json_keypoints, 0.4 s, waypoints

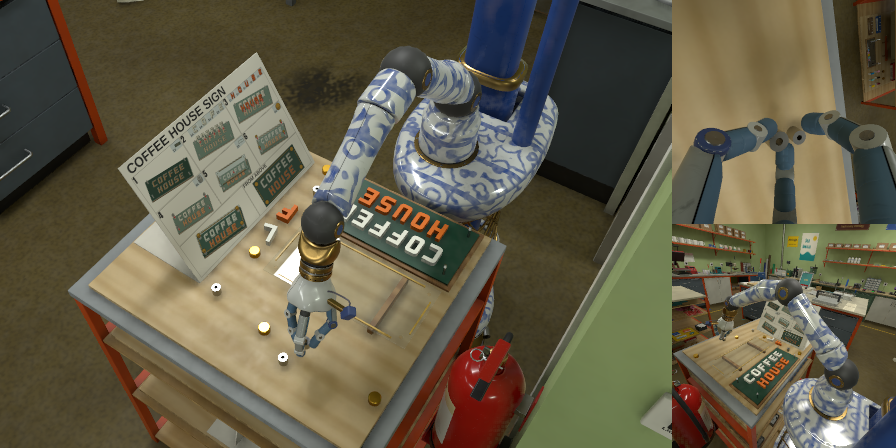R 729 30 74, 43 12 -90, 68 -70 23, 23, tips 0 -16 147, 23 13 146, -14 9 148. Base. Camera 1220 398 1209, -53 -33 -79, -54 84 1
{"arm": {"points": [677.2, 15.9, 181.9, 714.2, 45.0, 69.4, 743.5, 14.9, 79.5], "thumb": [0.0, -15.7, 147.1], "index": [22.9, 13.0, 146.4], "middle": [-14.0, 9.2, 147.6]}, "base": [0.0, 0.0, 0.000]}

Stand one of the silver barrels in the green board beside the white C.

{"arm": {"points": [547.6, 60.6, 193.9, 568.7, 100.9, 81.9, 594.9, 92.2, 87.3], "thumb": [0.0, -8.3, 144.5], "index": [23.1, 13.1, 146.4], "middle": [-7.3, -1.5, 142.4]}, "base": [0.0, 0.2, 0.000]}
